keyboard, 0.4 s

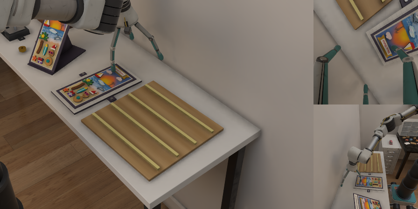R -74 870 1297, 18 97 14, -92 11 36, 175, tips 0 -96 200, 84 49 199, -83 48 200. Base. Camera 925, 0 65 76, 100 0 0

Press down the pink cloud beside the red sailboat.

> d3 f8 s2 index 0 -2 0
